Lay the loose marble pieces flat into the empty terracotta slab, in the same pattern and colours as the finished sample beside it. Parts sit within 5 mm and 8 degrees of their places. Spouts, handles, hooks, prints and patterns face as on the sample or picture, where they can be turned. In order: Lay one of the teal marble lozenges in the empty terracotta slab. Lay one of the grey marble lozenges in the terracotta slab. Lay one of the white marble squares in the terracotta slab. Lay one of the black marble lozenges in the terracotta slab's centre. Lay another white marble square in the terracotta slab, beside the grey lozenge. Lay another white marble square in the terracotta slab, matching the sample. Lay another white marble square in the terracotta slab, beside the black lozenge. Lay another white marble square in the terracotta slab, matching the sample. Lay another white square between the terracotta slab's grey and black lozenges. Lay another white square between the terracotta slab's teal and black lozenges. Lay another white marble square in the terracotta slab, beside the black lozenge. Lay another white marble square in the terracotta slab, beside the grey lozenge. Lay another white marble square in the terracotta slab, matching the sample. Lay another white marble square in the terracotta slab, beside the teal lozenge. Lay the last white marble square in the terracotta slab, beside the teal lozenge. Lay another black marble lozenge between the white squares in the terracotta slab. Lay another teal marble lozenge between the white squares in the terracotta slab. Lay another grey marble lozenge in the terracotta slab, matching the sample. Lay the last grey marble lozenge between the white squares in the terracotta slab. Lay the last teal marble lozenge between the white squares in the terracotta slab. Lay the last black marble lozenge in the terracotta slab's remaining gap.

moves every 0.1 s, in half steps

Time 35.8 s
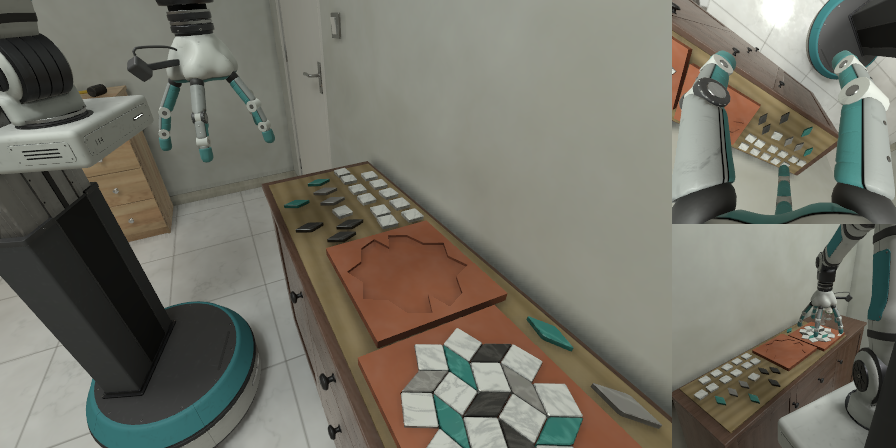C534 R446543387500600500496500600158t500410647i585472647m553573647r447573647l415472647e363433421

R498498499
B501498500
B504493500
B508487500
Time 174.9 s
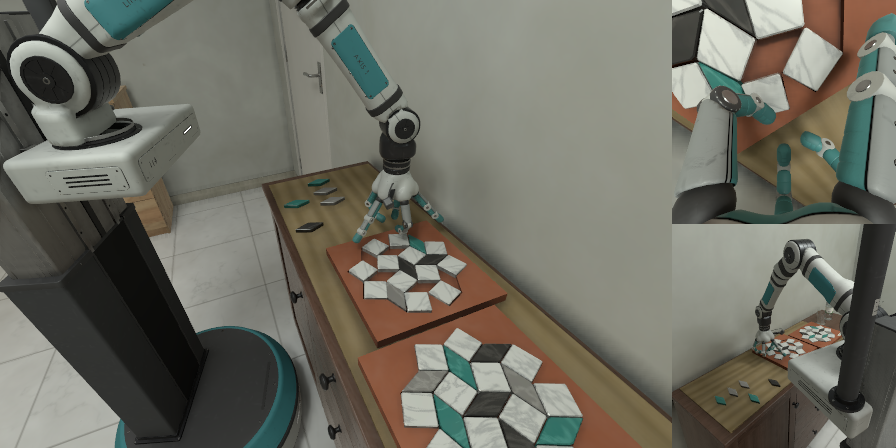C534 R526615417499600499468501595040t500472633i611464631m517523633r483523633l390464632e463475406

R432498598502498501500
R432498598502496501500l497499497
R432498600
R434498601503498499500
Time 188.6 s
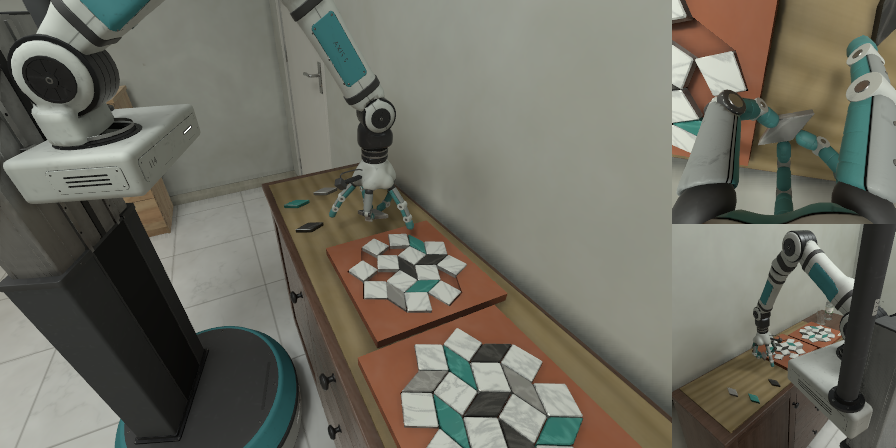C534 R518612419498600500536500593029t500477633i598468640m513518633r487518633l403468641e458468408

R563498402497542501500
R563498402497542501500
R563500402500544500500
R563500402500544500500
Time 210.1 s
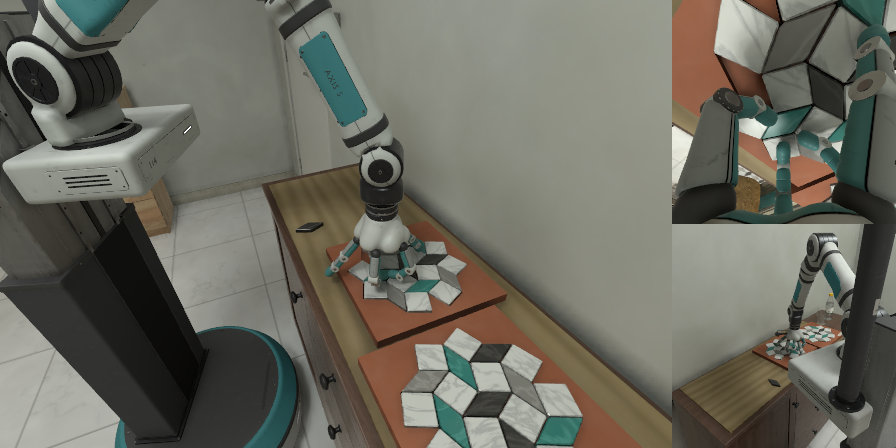C534 R516618374502600501529500404033t500474632i605466636m515519633r485519633l396466637e459470383

R488482510t500497500i504499497m502503500
R477488526i506498495m501502500
R464494544500498500500r500501500l494498495
R451498561i504499497
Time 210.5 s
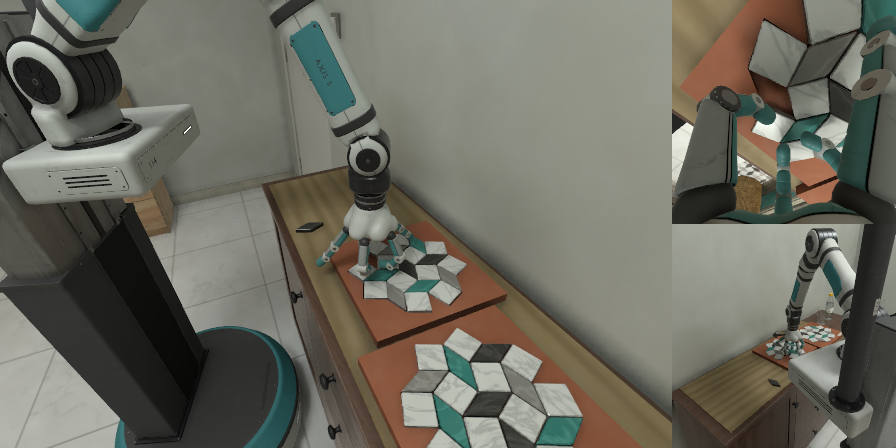C534 R510615382502600500530500404040t500472632i611464631m517523633r483522633l396466637e457466387

R442498574500498500500i502499498
R434498584500496500500
R430498587i501499499l496499497
R429500586499498502500
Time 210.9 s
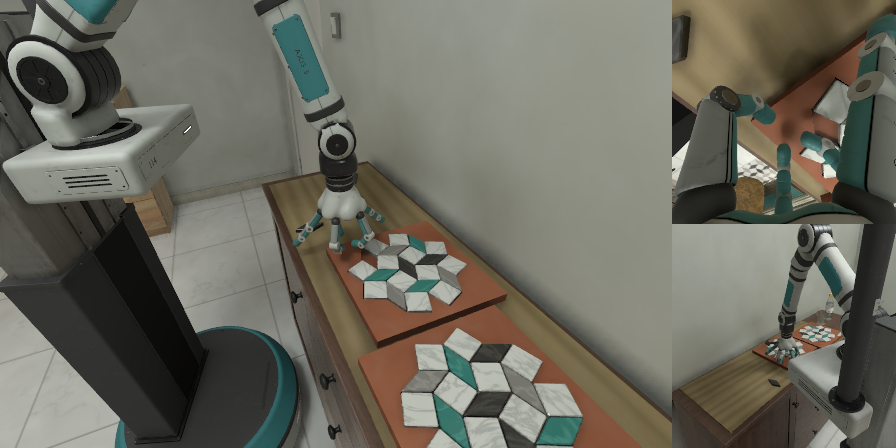C534 R495615401501600500531499405040t500471632i611464631m517523633r483523633l393465634e453460397

R429500586l496499497
R431504585502496501500i501500499l496499496
R432508583l496499496
R441512572501498503500
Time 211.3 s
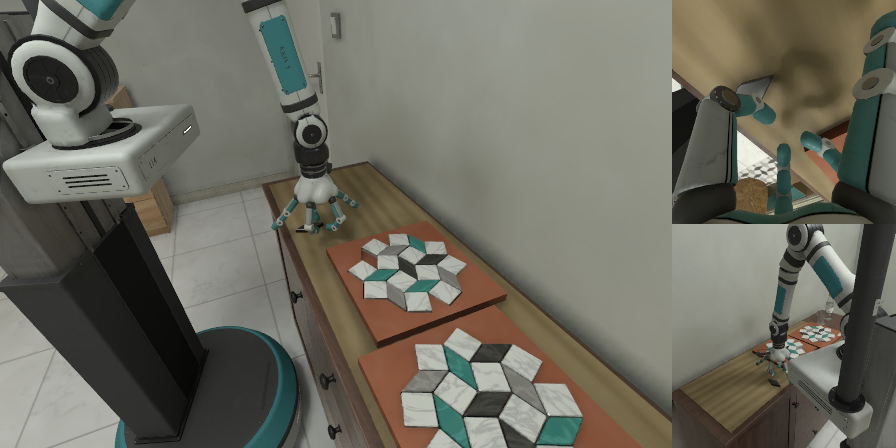C534 R480617420501600500533499406040t500471632i612463629m517523633r483523633l391465633e449457411

R450514558499498502500l498499498
R463518541
R477520527502498501500
R487512512l496499496
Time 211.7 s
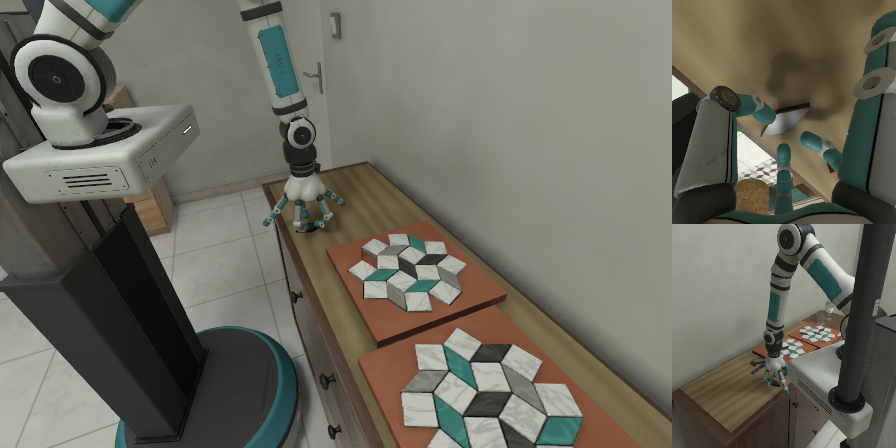C534 R473621429500600499535499406040t500471632i613463629m517523633r483523633l391465633e449460419

hold
R499498497
hold
hold
hold
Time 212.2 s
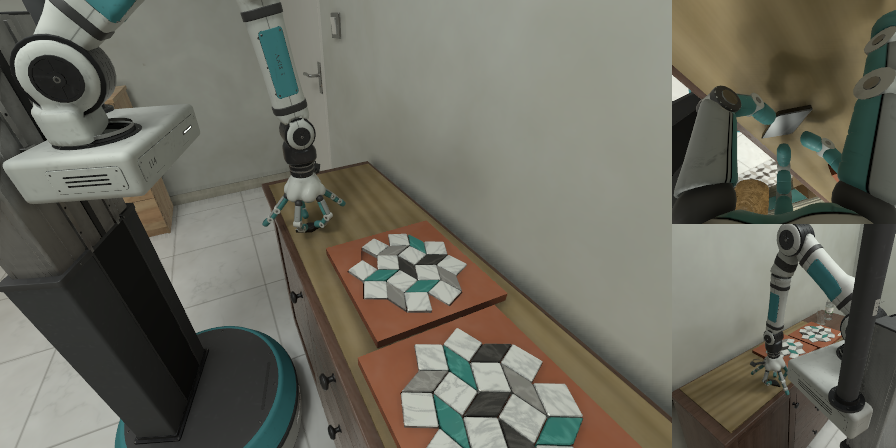C534 R473621429500600500535500406040t500471632i613463629m517523633r483523633l391465633e449460420

hold
R499498497
hold
R499498497
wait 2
R498512499t500503500m498498500r502498500
R500522500t500505500m497496500r503496500
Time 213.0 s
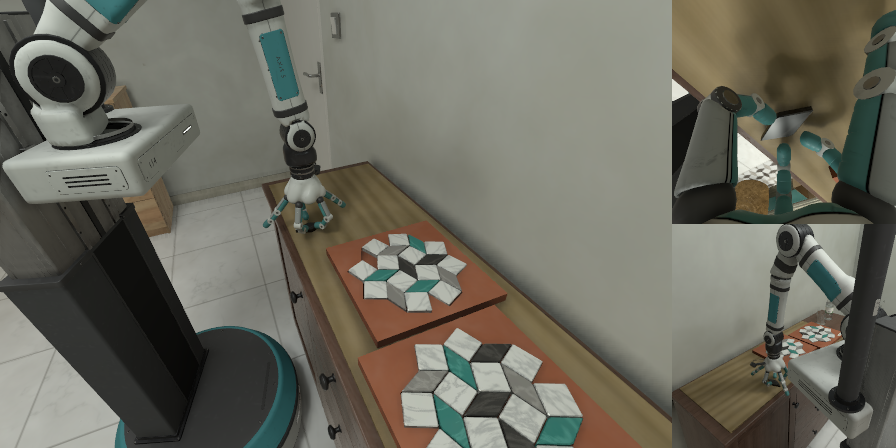C534 R473623429500600500535500406038t500473632i613463629m516522633r484522633l391465633e450461420

R500516500t500505500m497496500r503496500
R498504499t500504500m497496500r503496500
Rt500504500m497496500r501500500
Rt500499500m498498500r500501500
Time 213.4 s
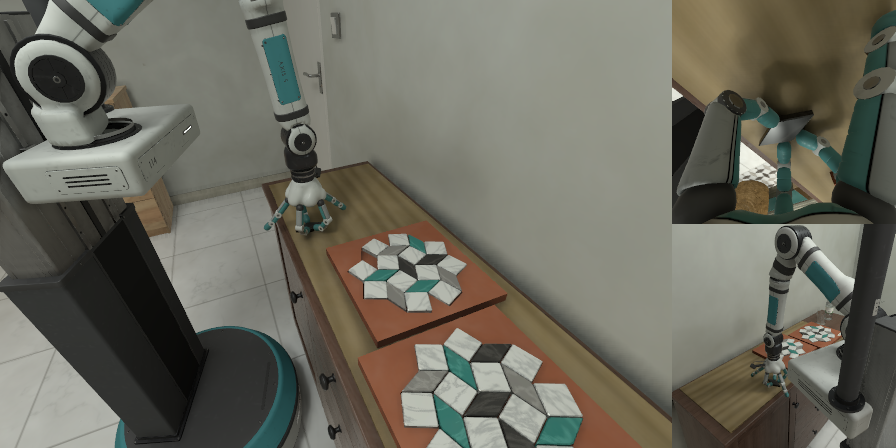C534 R474625429500600500535500406030t500477633i613463629m514518633r487519633l391465633e451463421

Rt500501499i499500501m499499499r501498499l497499497
Rt500502498i495502504m498498497r502497498l500499500
Rt500502499i494502505m499498498r502497499l501500501
R499498497i495502505r501498499l501500501
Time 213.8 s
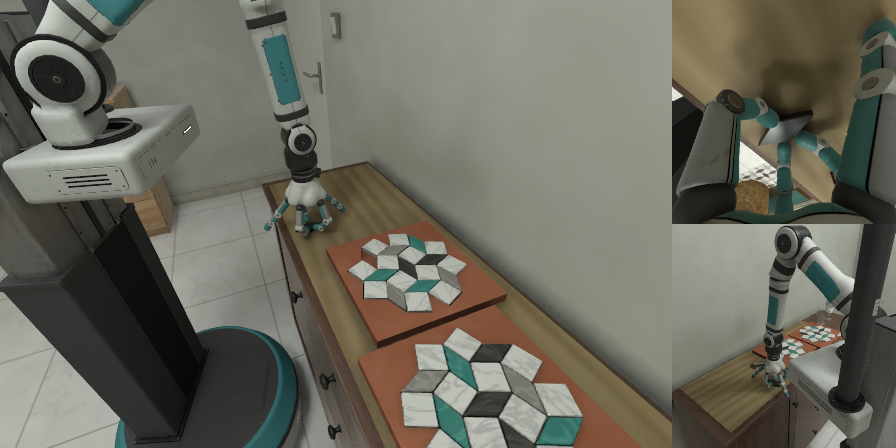C534 R474625429500600500535500406029t500477632i608465633m513518632r487519633l392465633e451463421

R499492497i494502504l501501501
R499482497i495502504
R502472494501496498500l501500501
R506466490501488498500
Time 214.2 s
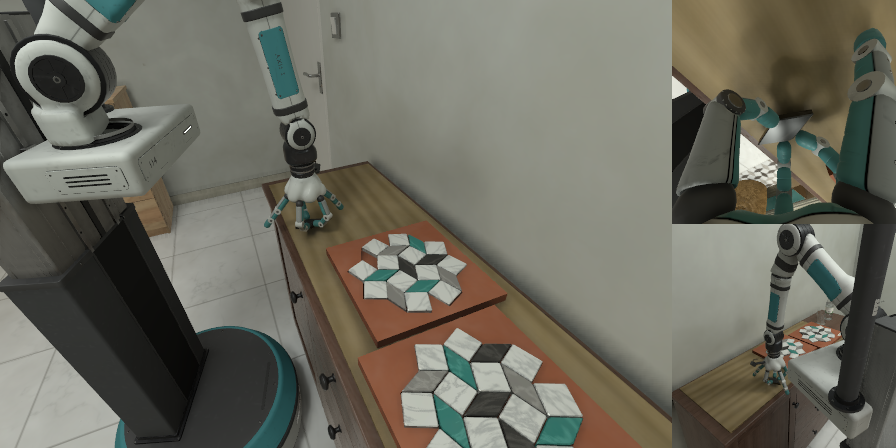C534 R474621429500600500536500407029t500477632i603467637m513518632r487518633l393465634e449460419

R513464482500476500500
R526466471499466502500
R537472460499456502500
R542478452500448500500t500502499i498500501r501498499l501501501
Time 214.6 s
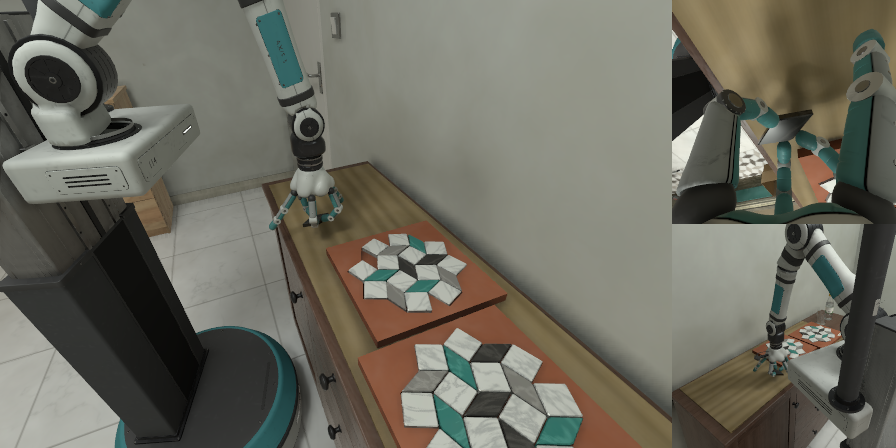C534 R481614422500600500563500422029t500477632i603467638m513518632r487518633l393465635e447456413

R546482447500444500500t500503498i497501502m499498499
R549486444497444501500i497501502l502501501
R550492442497444501500i497501502
R549496444500444500500r501497499
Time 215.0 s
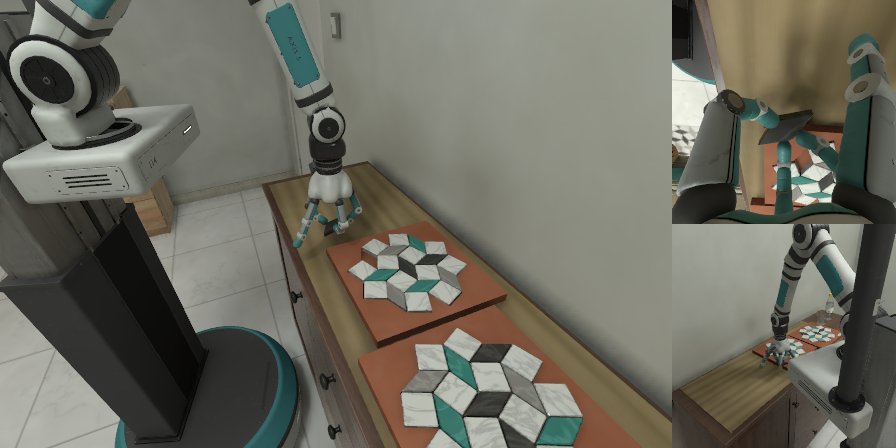C534 R492612409499600499590500456029t500477632i599468640m513518632r487518633l398467639e449456405

R549498444500444500500
R549500444498444499500
R549502446498444499500
R548506448498446499500
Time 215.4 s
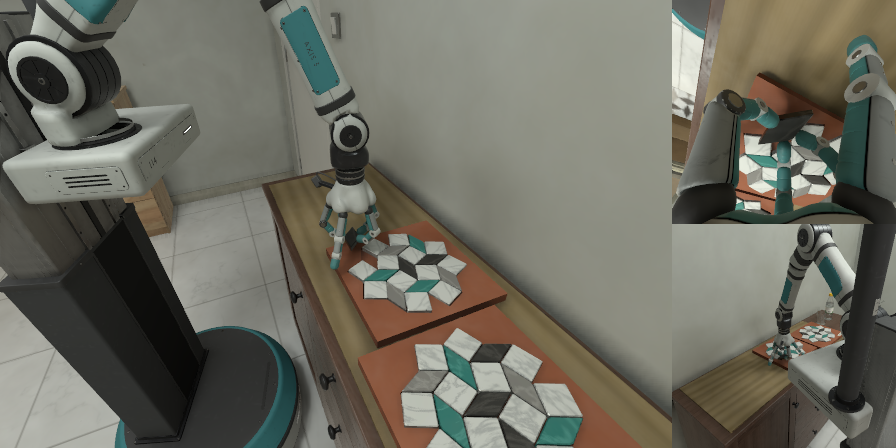C534 R503612397500600498600500497029t500477632i598468640m513518632r487518633l400468640e453460398

R541508454498448499500
R532508461498450499500
R523510473499460497500
R513512483501472498500
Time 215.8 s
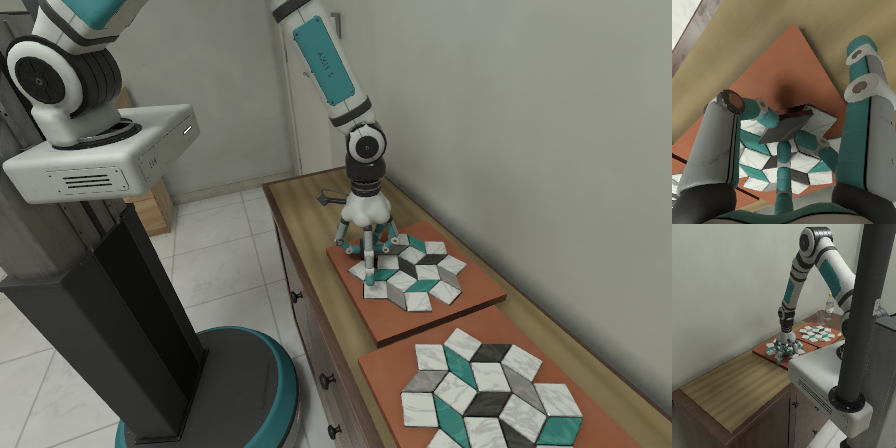C534 R510615390501600498595500531029t500477632i598468640m513518632r487518633l400468640e457464393

R505506491500486500500
hold
hold
hold
hold
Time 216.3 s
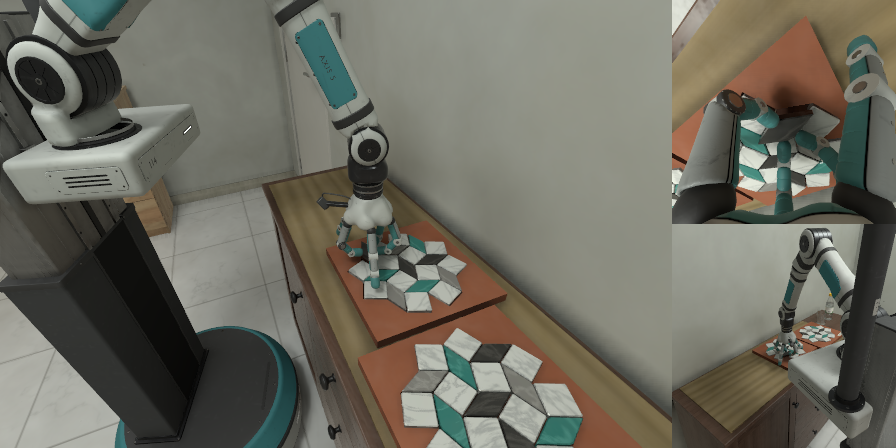C534 R510616389501600497594500534029t500477632i598468640m513518632r487518633l400468640e458465393

R498500499500504500500
R498504499502508501500t500502499m500498499r501497498
R498510499i501499499m501498500l495498496
R496514499i502499498l494498495
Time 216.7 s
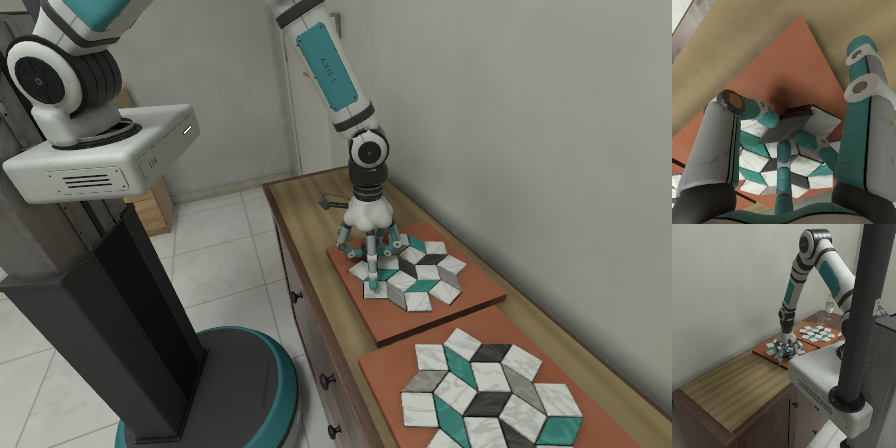C534 R510617389500600498595500531029t500477633i598468640m513518633r487518633l400468640e458467392

R498512499i503499498m500499500
R498508499i504499498r500498499l494498495
Rt500501499i503499498m499499499
Ri502500499
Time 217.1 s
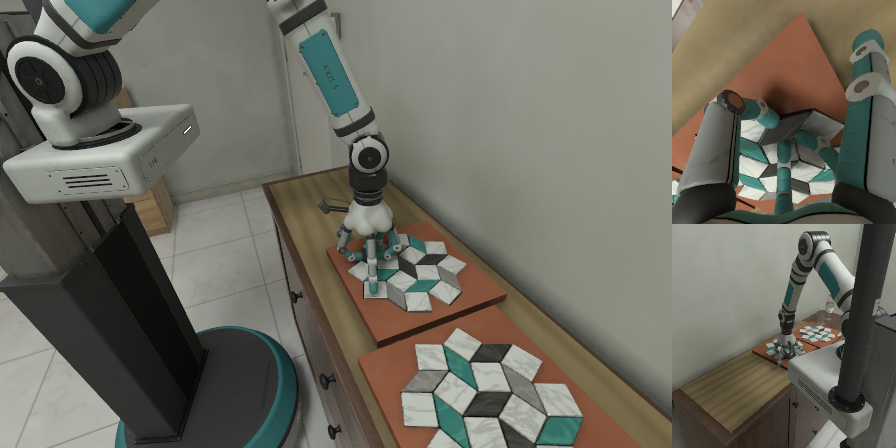C534 R510619389500600498595500531029t500477632i603467638m514518633r487518633l397467638e459468392

Ri501500499l495498496
hold
Rt500501500l497499497
R497500497t500501500m500499500r500499500l501500501
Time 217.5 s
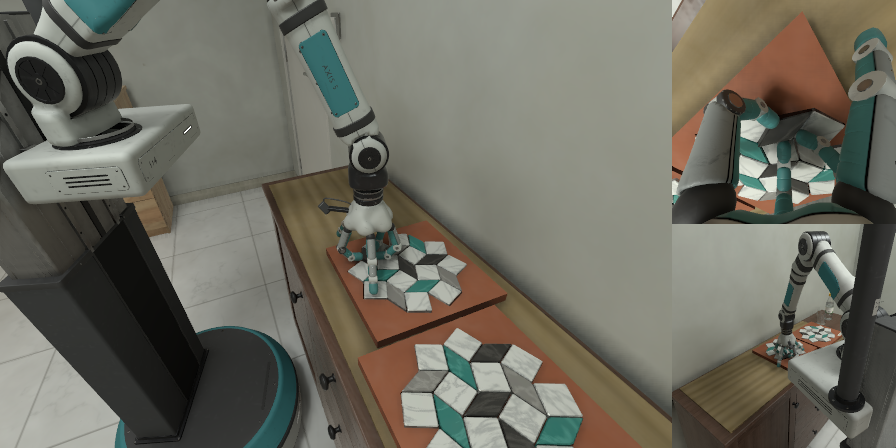C534 R510619389500600498595500531029t500477632i603467637m514518633r487518633l395466636e459468392

Rt500499500m500501500r500501500l503501502
R498500499m500501500
R498498499t500498500m501501500r499501500l499500500
R500490500t500498500m501502500l496499497
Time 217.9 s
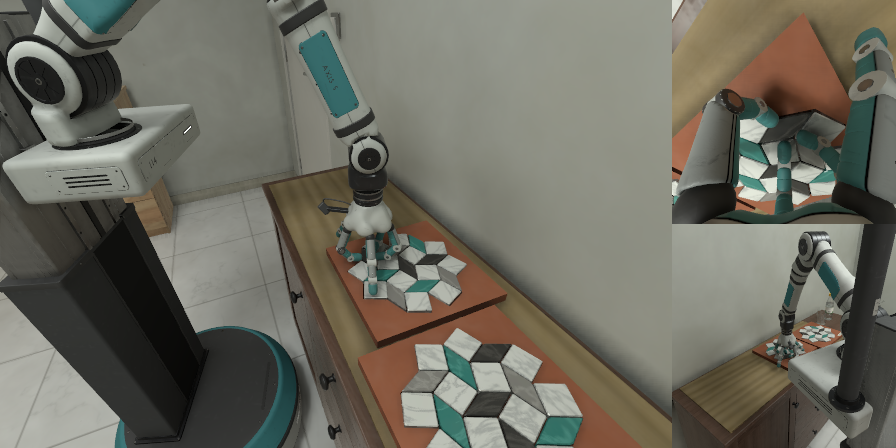C534 R510619389500600498595500531031t500476632i603467637m515519633r486519633l395466636e460468392

R499480497501502498500t500496500m502503500r498503500l501500501
R498470499501506498500t500497500i504498497m502503499r498503499l498499498
R496464499500510500500i507498495l496499496
R494460500500520500500i507498494r499501500l496499496
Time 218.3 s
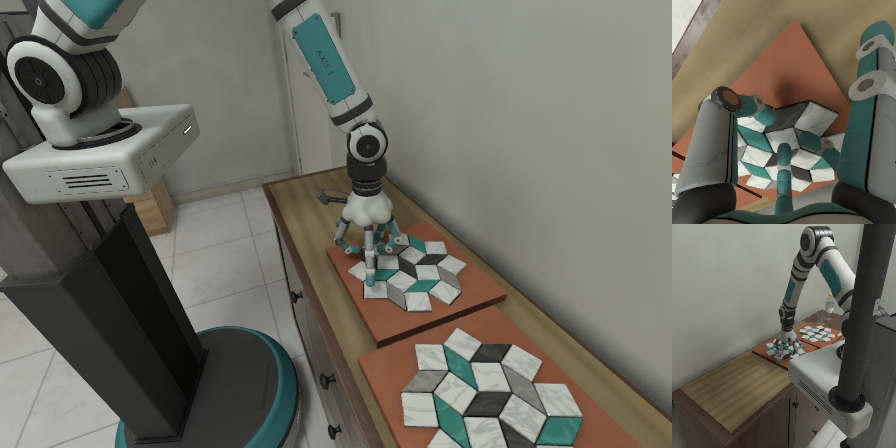C534 R510613389501600498597500525038t500473632i609465633m516522632r484522632l394466636e457464393

R492456499502534501500i505499496m500501500
R490458498502544501500i502499498l496499496
R487464499502550501500i504499496
R487474499500552500500i502499498
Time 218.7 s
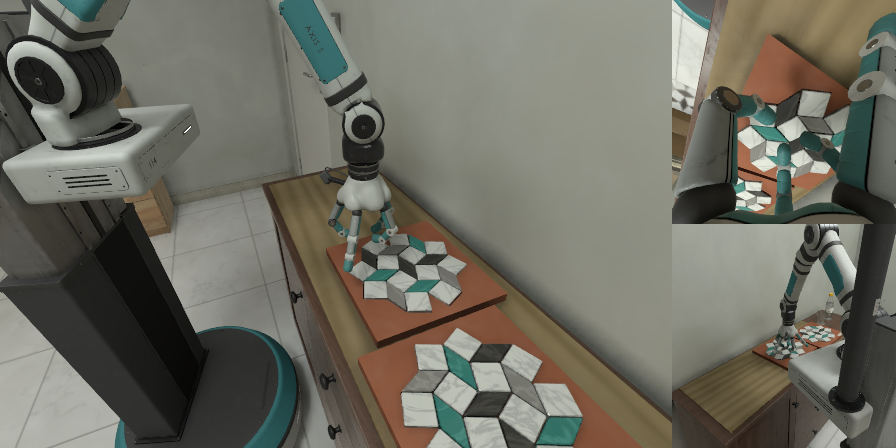C534 R508605389500600499600500495039t500473632i611464631m516522632r484522633l395466636e451458392

R487482499500552500500i502499498
R487488499502550501500
R490494498502546501500i501500499
R492498499501536498500
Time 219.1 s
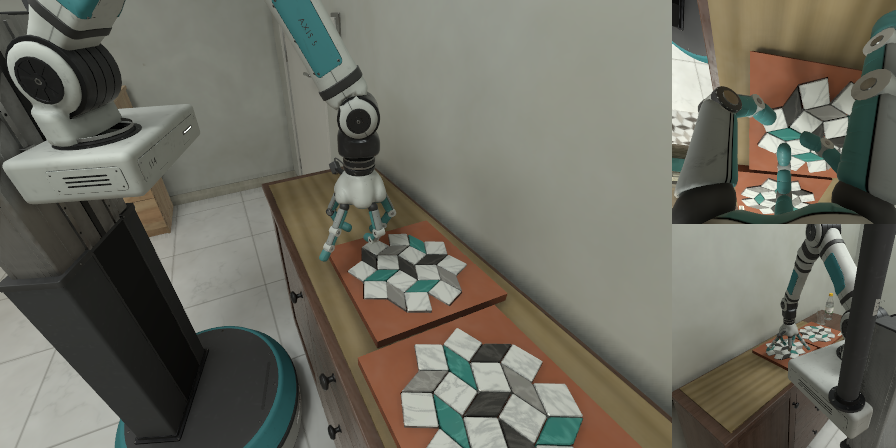C534 R506603389500600500589500455039t500473632i613464629m516522632r484522633l395466636e449455392

R494500500501526498500
R496498499500514500500
hold
hold
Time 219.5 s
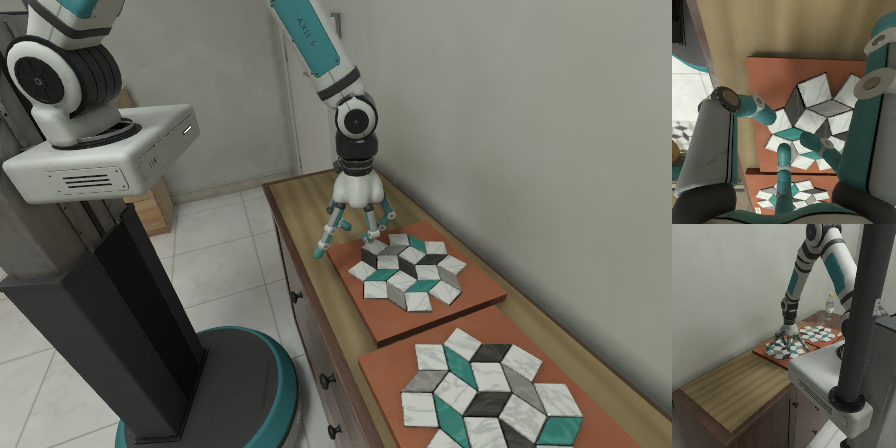C534 R505603389500600500585500447039t500473632i613464629m516522632r484522633l395466636e449455392

R488494510t500498500m501502500r499501500
R476488525t500495501m503504501r497504501
R461482541t500492505m505507505r495507505
R451476554t500491508m506508509r493509509
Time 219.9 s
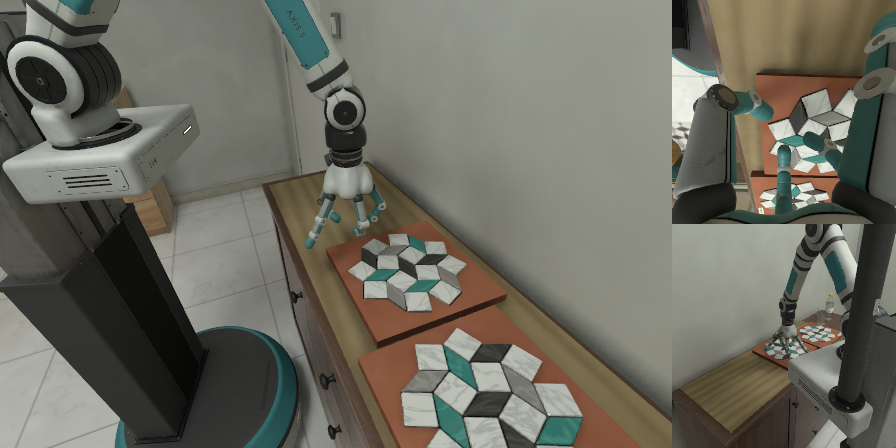C534 R499600396500600499585499447051t500466636i613464629m520527636r480527636l395466636e446452395

R440470567t500489512m506508511r494508511
R431466574t500489509m506508508r494508508
R428466577t500489505m507509505r494509505
R430466578t500489501m507509502r493509502
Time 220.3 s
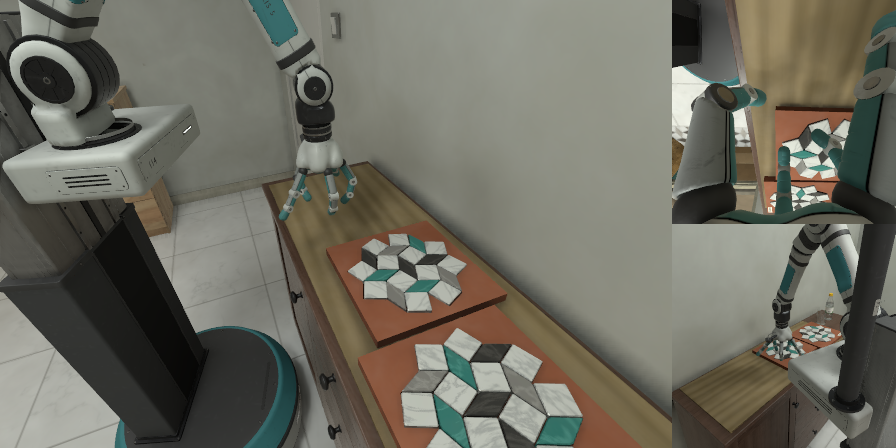C534 R485593413501600499585499447078t500452646i613464629m528538646r472538646l395466636e434444403

R430466576t500489500m507510501r493510501
R430466576t500492500r494507500
R430466576
R430466576
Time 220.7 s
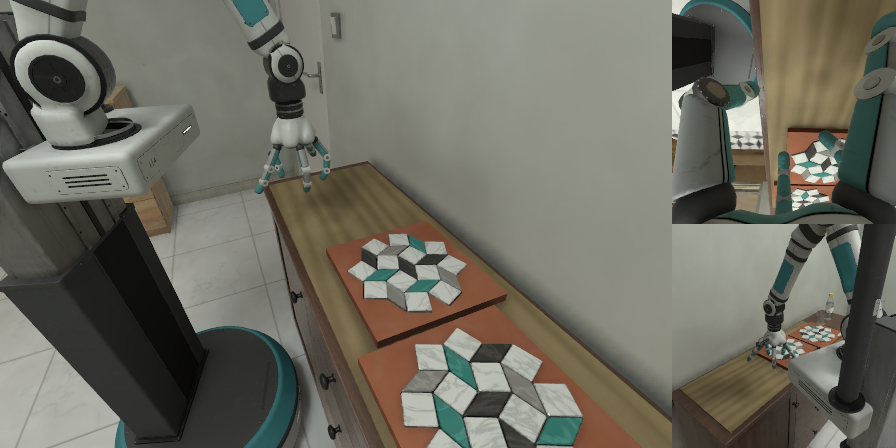C534 R469585431501600499585499447098t500443646i613464629m533546646r466546646l395466636e421437410

R430464576m501501500
R430466576r500501500
R438470568
R449474555
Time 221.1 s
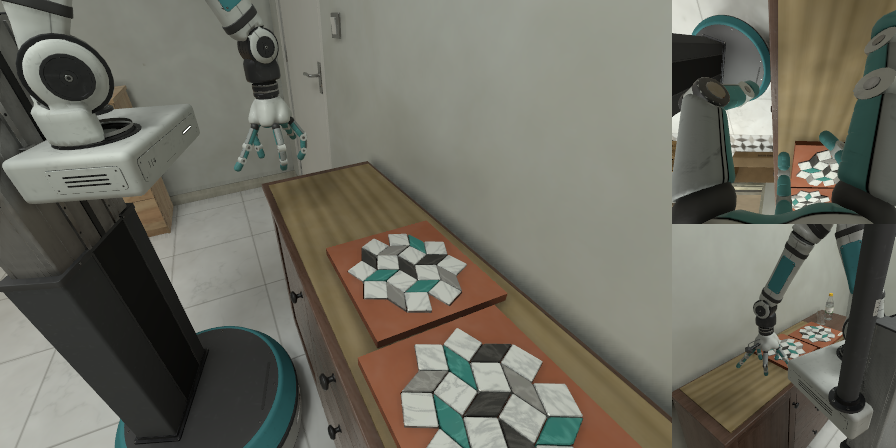C534 R455579447501600499585499447099t500443646i613464629m534546646r466547646l395466636e409433412

R463480540
R477488526
R489494513
hold
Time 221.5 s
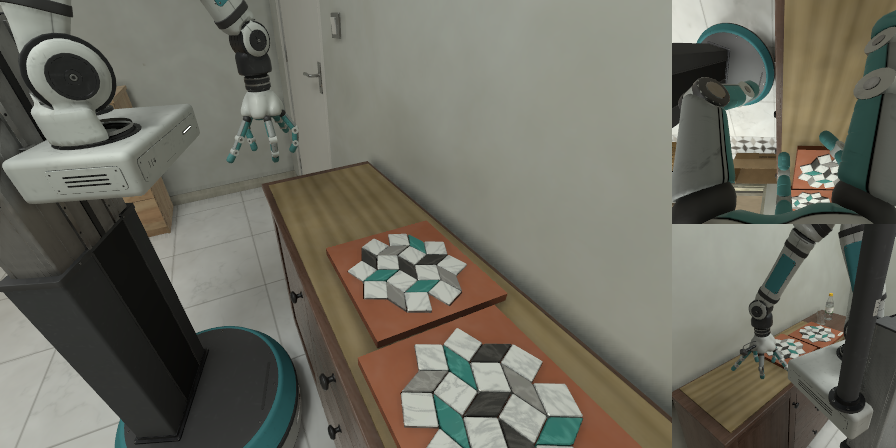C534 R451577453500600499585499447099t500443646i613464629m534547646r466547646l395466636e405432412

hold
hold
hold
hold
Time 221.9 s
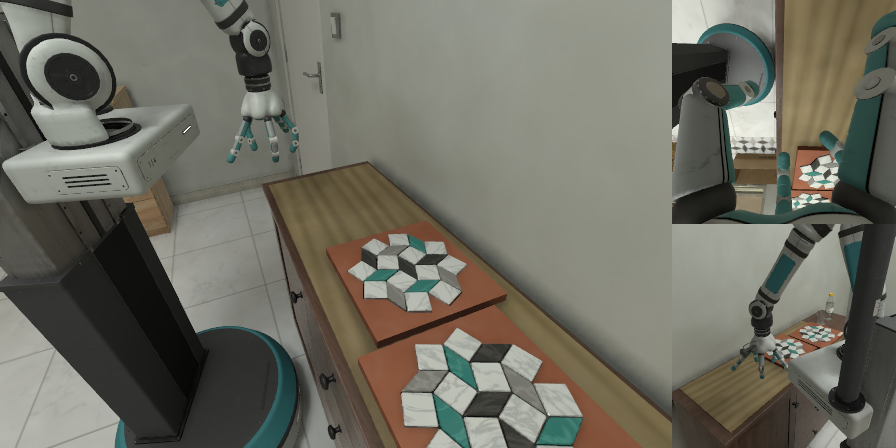C534 R451577453500600500585500447099t500443646i613464629m534547646r466547646l395466636e405432412

hold
hold
hold
hold
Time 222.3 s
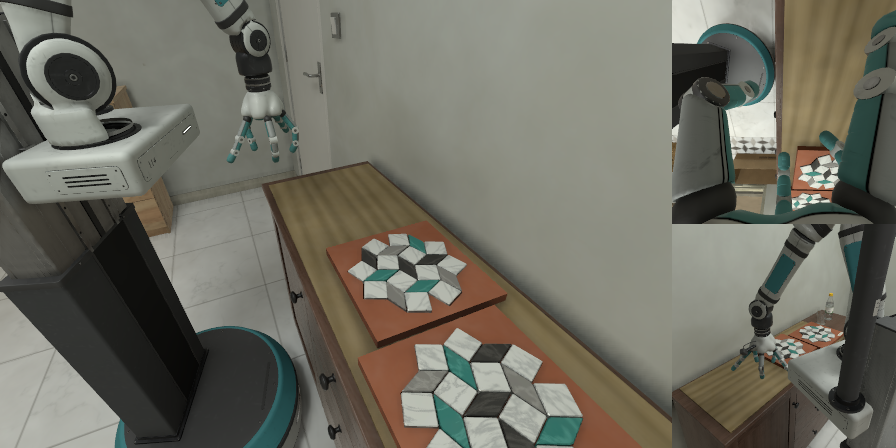C534 R451577453500600500585500447099t500443646i613464629m534547646r466547646l395466636e405432412

done
